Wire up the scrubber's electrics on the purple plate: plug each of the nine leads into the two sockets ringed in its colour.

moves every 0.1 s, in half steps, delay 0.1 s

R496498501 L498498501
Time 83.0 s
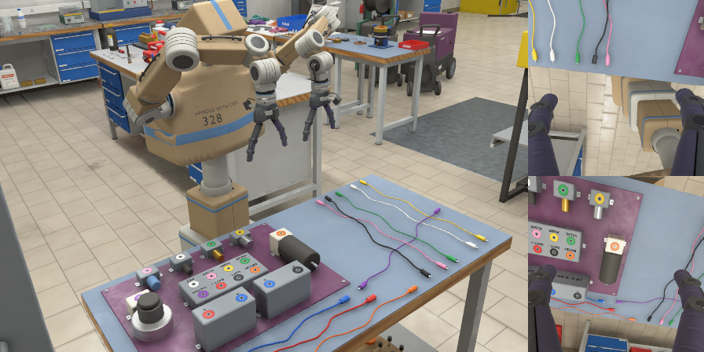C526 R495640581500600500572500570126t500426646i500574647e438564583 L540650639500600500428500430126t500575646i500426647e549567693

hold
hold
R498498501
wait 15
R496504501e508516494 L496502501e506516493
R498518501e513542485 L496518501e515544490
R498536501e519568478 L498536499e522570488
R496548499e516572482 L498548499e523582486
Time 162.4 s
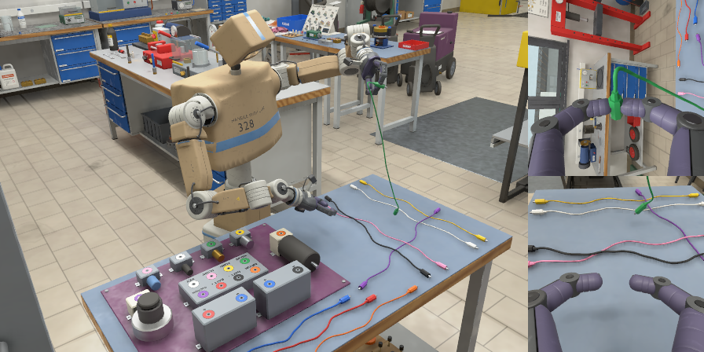C526 R546704599579550536542500409026t500478630i500521630e442687586 L583605608509534407471591531006t500512629i500489630e578609719

L498504501
hold
hold
hold
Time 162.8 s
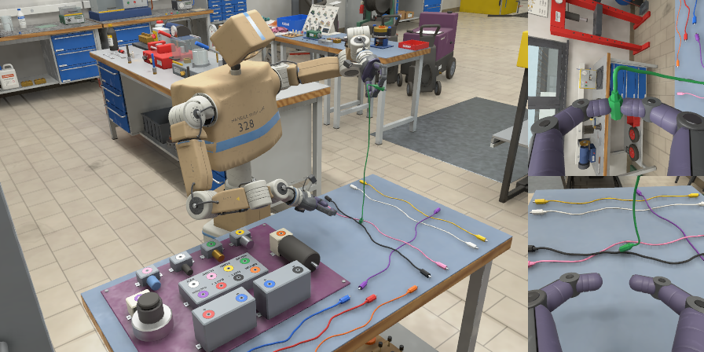C526 R546704599579550536542500409026t500478630i500521630e442687585 L583606608509534407471591530006t500512629i500489630e579610719

hold
hold
hold
hold
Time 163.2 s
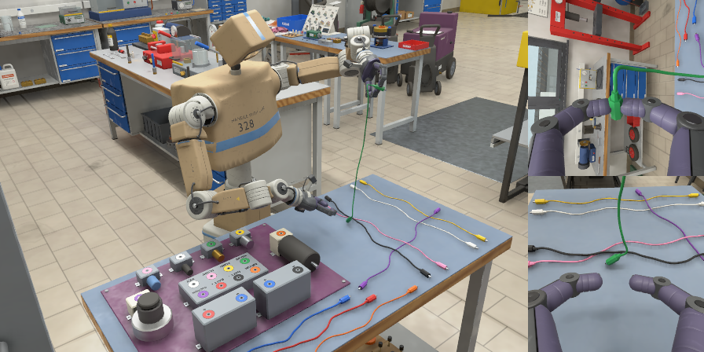C526 R546704599579550536542500409026t500478630i500521630e442687585 L583606608509534407471591531006t500512629i500489630e579610719

hold
hold
hold
hold
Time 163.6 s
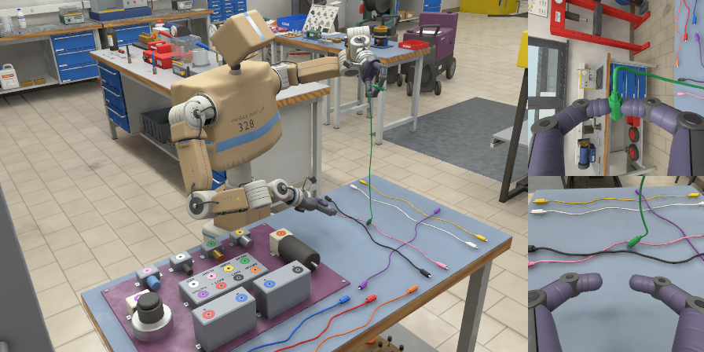C526 R546704599579550536542500409026t500478630i500521630e442687586 L583606608509534407471591531006t500512629i500489630e579610719

hold
hold
hold
hold
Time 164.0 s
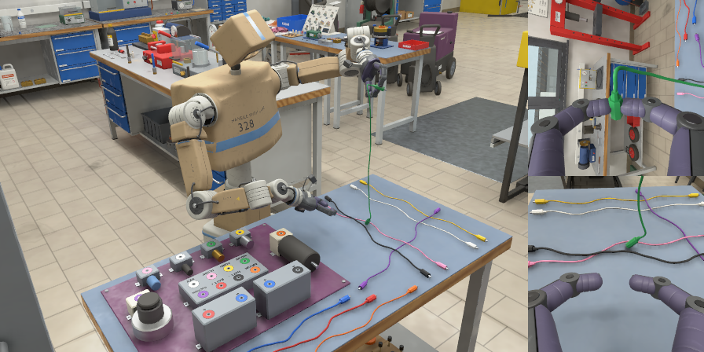C526 R546704599579550536542500409026t500478630i500521630e442687586 L583606608509534407471591531006t500512629i500489630e579610719

hold
hold
hold
hold
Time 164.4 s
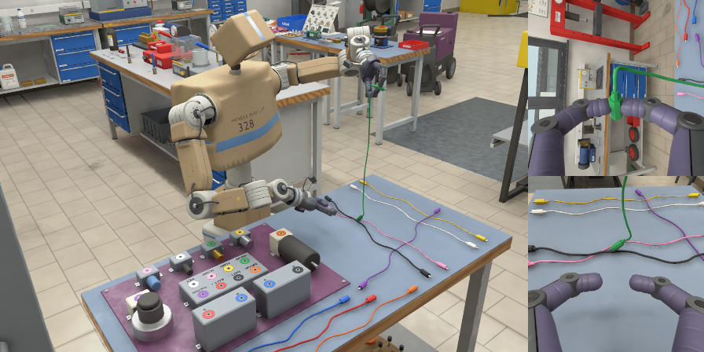C526 R546704599579550536542500409026t500478630i500521630e442687586 L583606608509534407471591531006t500512629i500489630e579610719

hold
hold
hold
hold
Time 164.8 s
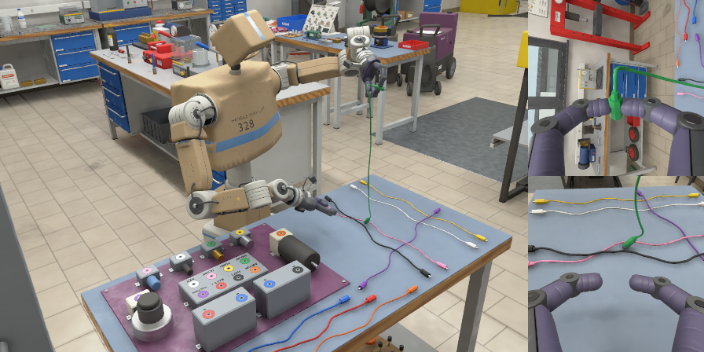C526 R546704599579550536542500409026t500478630i500521630e442687586 L583606608509534407471591531006t500512629i500489630e579610719

hold
hold
hold
hold
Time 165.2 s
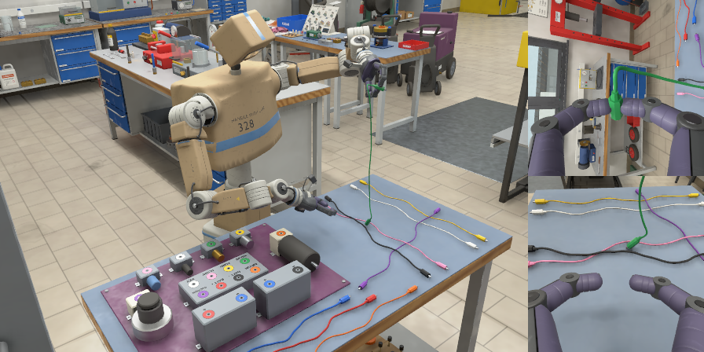C526 R546704599579550536542500409026t500478630i500521630e442687585 L583606608509534407471591531006t500512629i500489630e579610719

hold
hold
hold
hold
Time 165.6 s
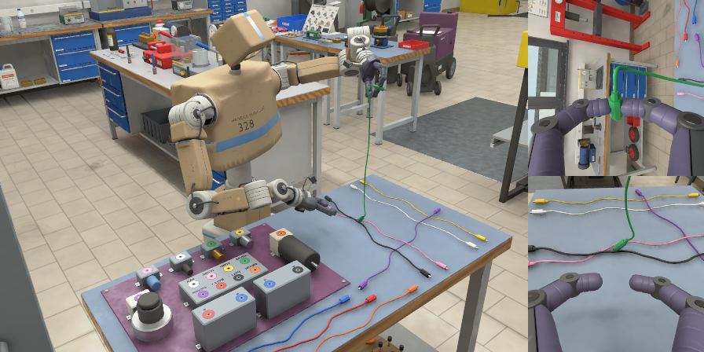C526 R546704599579550536542500409026t500478630i500521630e442687586 L583606608509534407471591531006t500512629i500489630e579610719

hold
hold
hold
hold
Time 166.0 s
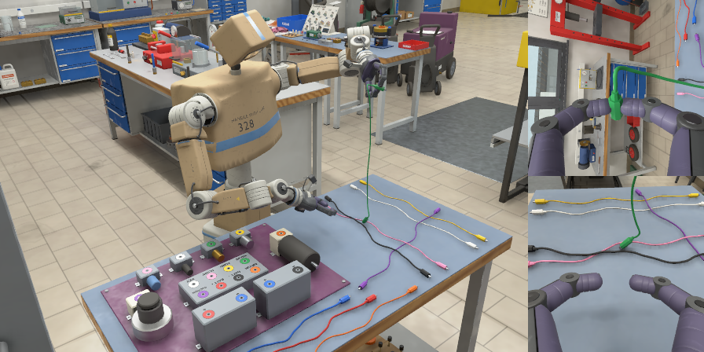C526 R546704599579550536542500409026t500478630i500521630e442687586 L583606608509534407471591531006t500512629i500489630e579610719

hold
hold
hold
hold
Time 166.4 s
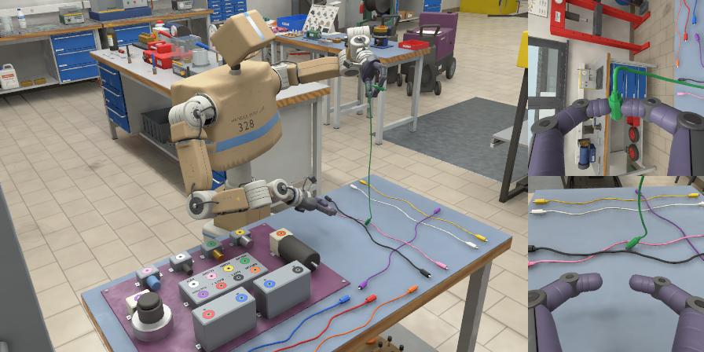C526 R546704599579550536542500409026t500478630i500521630e442687585 L583606608509534407471591531006t500512629i500489630e579610719

hold
hold
hold
hold
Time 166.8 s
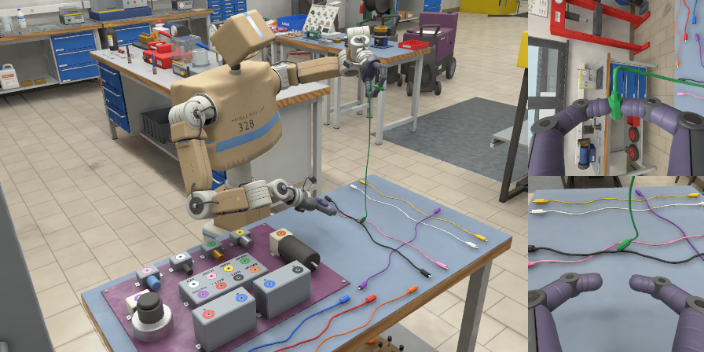C526 R546704599579550536542500409026t500478630i500521630e442687586 L583606608509534407471591531006t500512629i500489630e579610719

hold
L497496503
L497494503
L499492504
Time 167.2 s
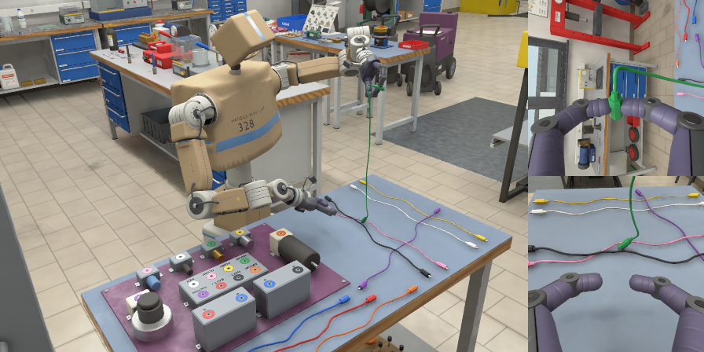C526 R546704599579550536542500409026t500478630i500521630e442687585 L583606608509534407471591531006t500512629i500489630e579610719

hold
hold
L498496501
hold
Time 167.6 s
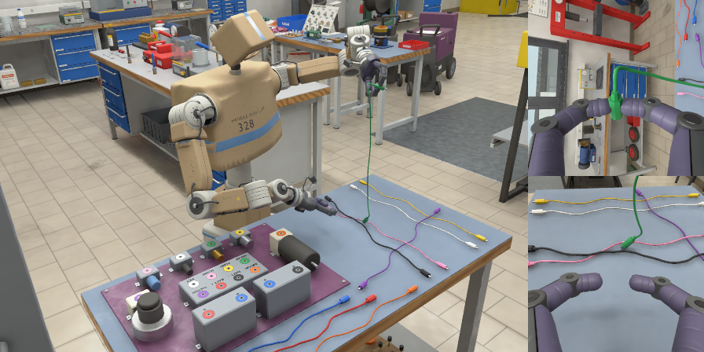C526 R546704599579550536542500409026t500478630i500521630e442687585 L583605608509534407471591531006t500512629i500489630e579610719

hold
hold
hold
hold
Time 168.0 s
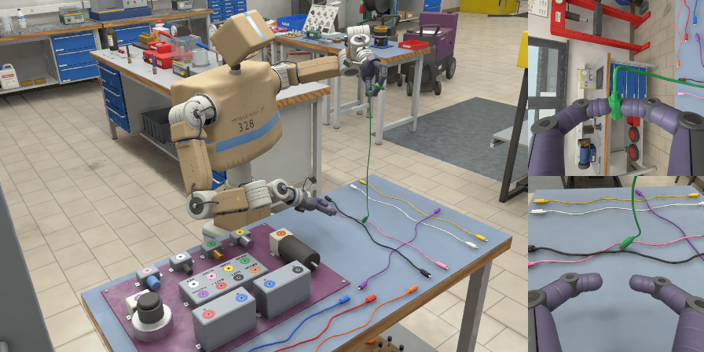C526 R546704599579550536542500409026t500478630i500521630e442687586 L583605608509534407471591531006t500512629i500489630e579610719

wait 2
R501498502
R515502506501508504500
R530508511503516511500
R546514520506530521500
R560518524511544528500
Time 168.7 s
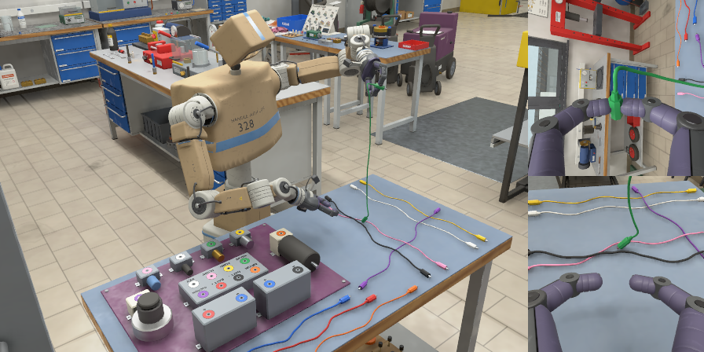C526 R549705600579552533537502407026t500478630i500521631e444687587 L583605608509534407471591531006t500512629i500489630e579610719

R562520524516552532500
R556520521520556533500
R553522518525558530500
R551524517526560526500e564490565
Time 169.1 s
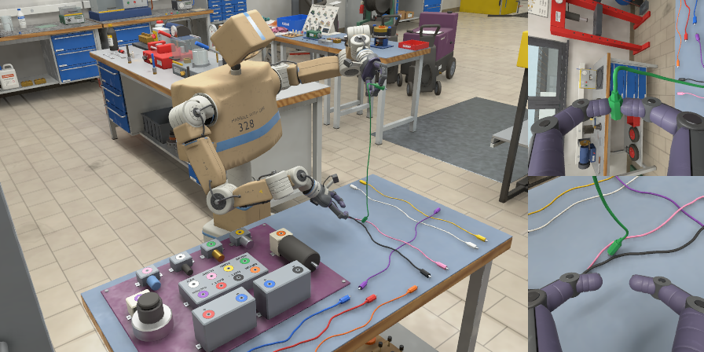C526 R561710603574566513502517401026t500478630i500521631e458687596 L583605608509534407471591531006t500512629i500489630e579610719

R552528515527558522500e558488565
R552532515525552520500e553480547
R547536510516532511500e544474515
R540534505505514504500e534474497
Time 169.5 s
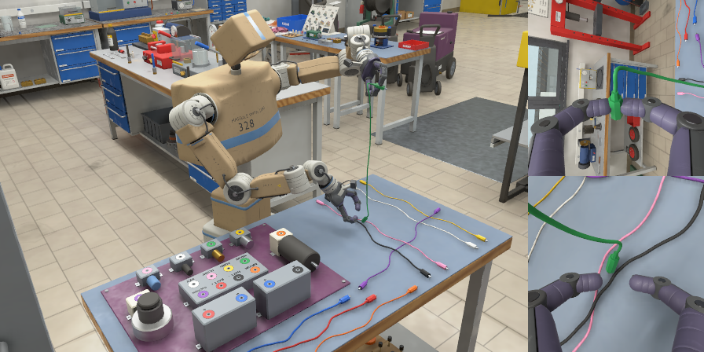C526 R572717606563577500462532413026t500478630i500521631e470685608 L583605608509534407471591530006t500512629i500489630e579610719

R527526500
R515516498
R504506499
hold
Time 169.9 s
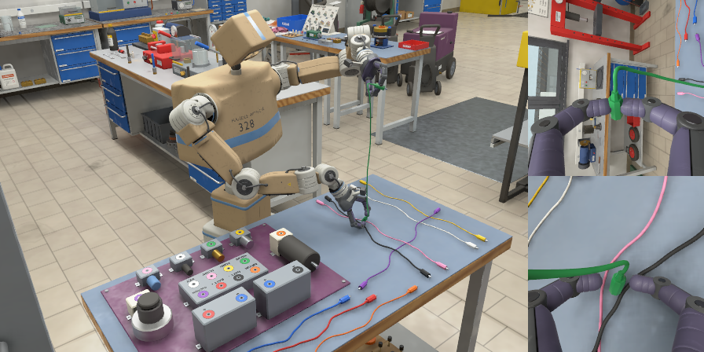C526 R579723607562579499456533416026t500478630i500521631e475681608 L583605608509534407471591530006t500512629i500489630e579610719

hold
hold
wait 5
R494494500501514504500
R492492500503530511500
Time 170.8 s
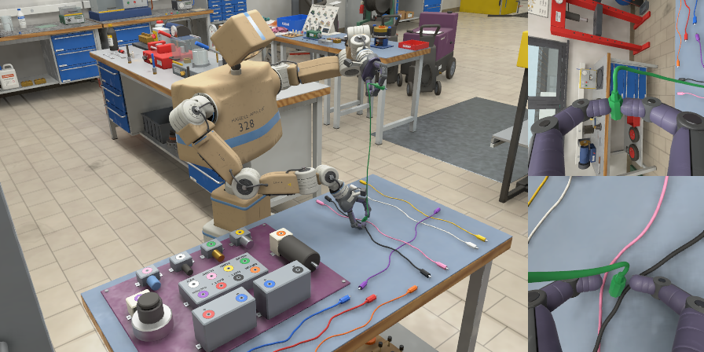C526 R579723607562578498456533416026t500478630i500521631e475681608 L583605608509534407471591530006t500512629i500489630e579610719

R491492502504536516500
R494494500502534513500
R494496500502522509500
R496496499
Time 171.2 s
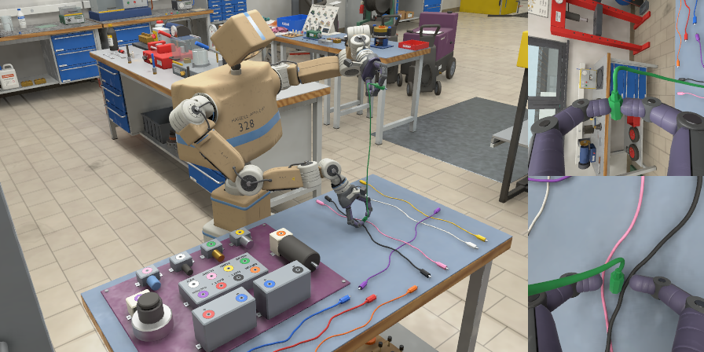C526 R578723607553584488436530429026t500478630i500521631e478679611 L583605608509534407471591530006t500512629i500489630e579610719

hold
hold
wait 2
Rt500506500i500495500
hold
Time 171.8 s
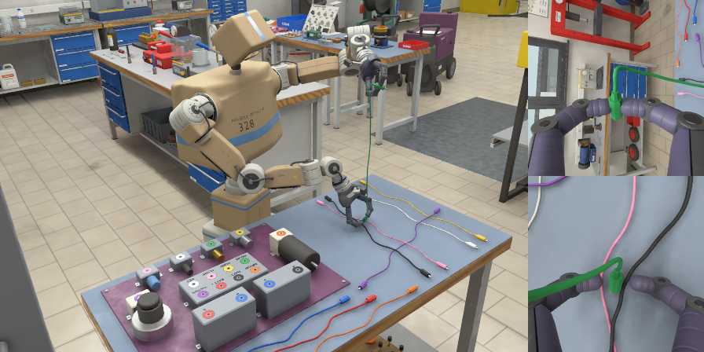C526 R578723606552584486433529431026t500479630i500521631e479678611 L583605608509534407471591530006t500512629i500489630e579610719

Ri500495500
Rt500503500i500495500
Ri500495500
Rt500502500i500495500
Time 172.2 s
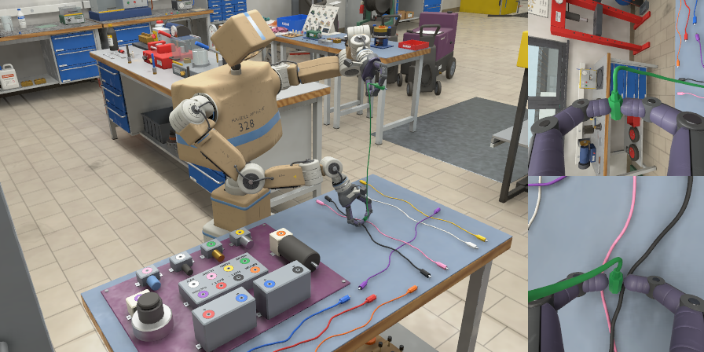C526 R577723606552584486433529431013t500485630i500515631e479678611 L583605608509534407471591530006t500512629i500489630e579610719

Rt500503500i500495500
Rt500505497i500491495
Rt500514490i500478484
Rt500521483i500469471
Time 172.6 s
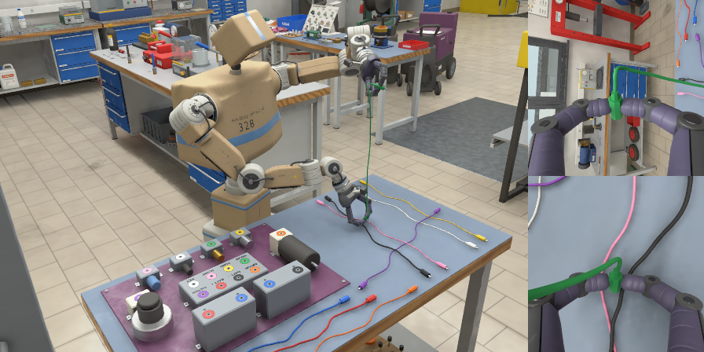C526 R577723606552584486433529431008t500487630i500511631e479678611 L583605608509534407471591530006t500512629i500489630e579610719

R498492499t500521482i500468470 L496498501
R498480499499498498500t500523482i500466469 L498500506499500502500
R496462499498494493500 L500502513500502508500
R491444489494488486500 L503506524500504513500
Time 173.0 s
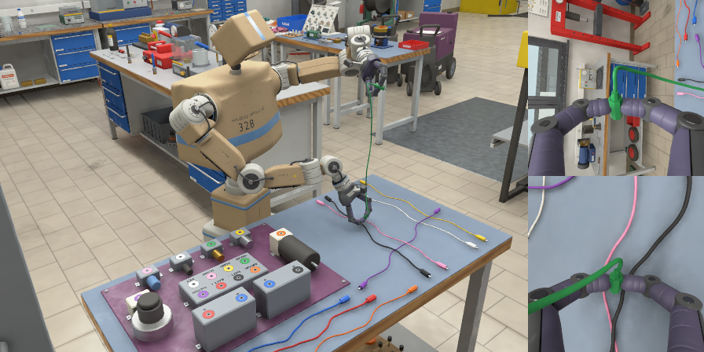C526 R578721606553584486434529431007t500488629i500512630e479678611 L583605609509534406470590530006t500512629i500489630e579610719

R485430479488480478500 L505510533501506517500
R474430467482472470500 L504514535503506520500
R465436463479468467500t500524481i500465468 L499518531505506520500
R451440461474464467500 L493524525505508520500
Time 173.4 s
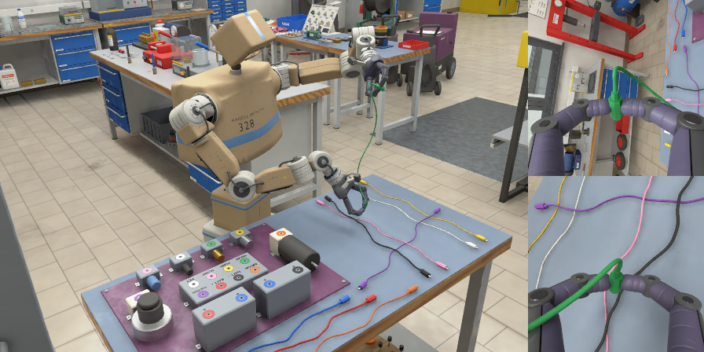C526 R575707602568573488451532419007t500488629i500511630e472683608 L585608615501536407460586532006t500512629i500489630e581613724

R444440463470464468500 L486528521505510520500
R437438467469464470500 L477536516506512521500
R432434468469466472500 L468540511509514519500
R427430466466466475500 L455548505508518521500
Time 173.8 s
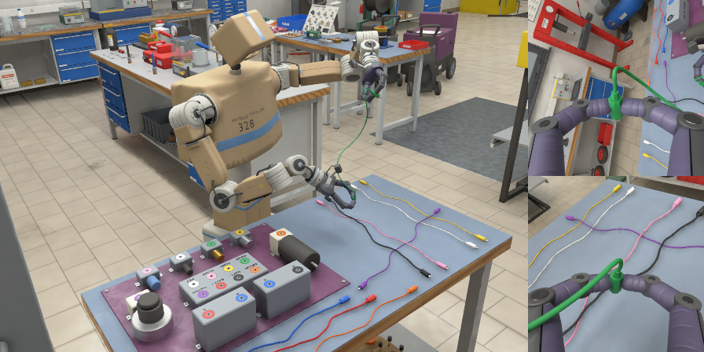C526 R564695595584554494479521404007t500488630i500512631e458691604 L581615619489539408451578539006t500512629i500489630e582618727

R427428466466468480500 L444556500510520522500e502528492
R427424464465472484500e456476414 L433562495512520522500
R432422463467474486500e455464404 L426560491512520522500
R437428465467478490500e455454404 L425556486510520522500
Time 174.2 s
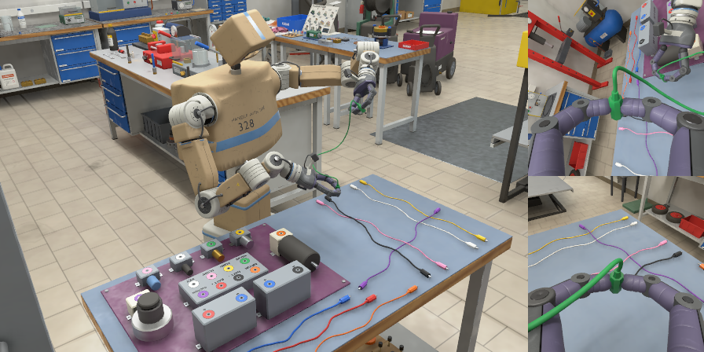C526 R549680588591541500501498400007t500488630i500512631e447690593 L569627619471542414445566551006t500512629i500489630e582624726

R446436472473482494500e453448411 L433544487507518519500
R459452482478486496500e461454432 L450532492507514512500
R476470491486490498500e473468457 L468518497504508507500
R488484497 L485506500
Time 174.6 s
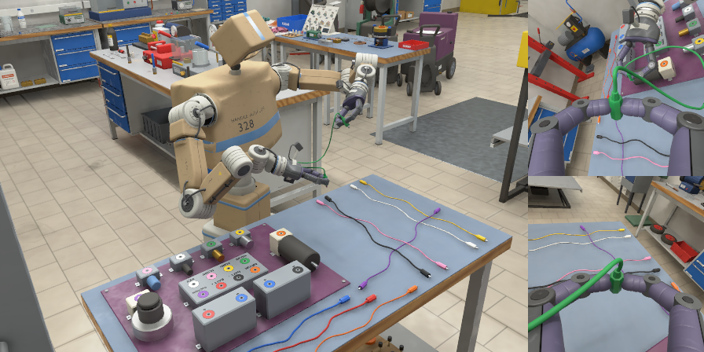C526 R540669582593537504512479403007t500488630i500512631e438681576 L557636616457543421445557561006t500512629i500489630e581630721

R496492501
L499498504
hold
hold
hold
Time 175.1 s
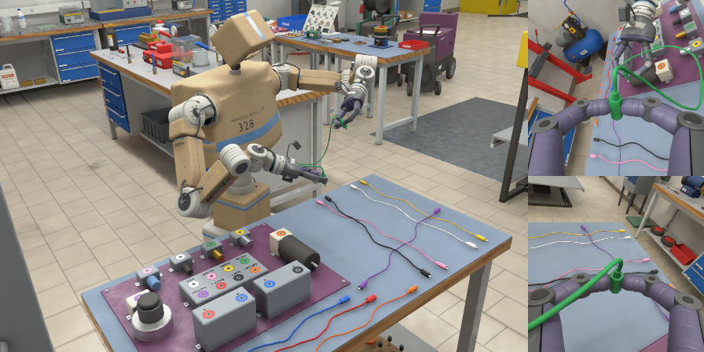C526 R539668582593537504513478403007t500488630i500512631e436679574 L556637616456542421444556561006t500512629i500489630e581631720

hold
R501496504
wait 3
B500499500
B497494502
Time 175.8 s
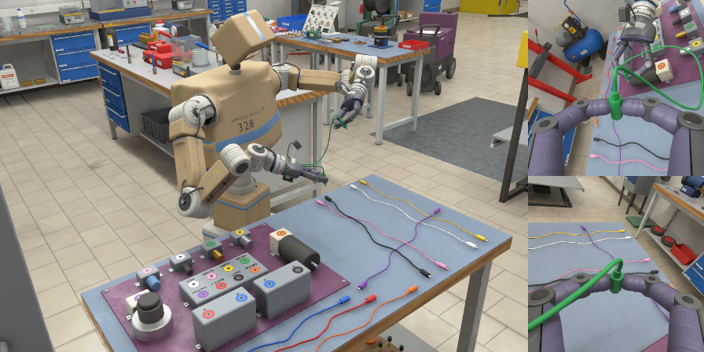C526 R539668582593537504513478403007t500488630i500512631e436679574 L556637616456542421444556561006t500512629i500489630e581631720

R498498501 B493485506
B489476509
B485467512
B481459515
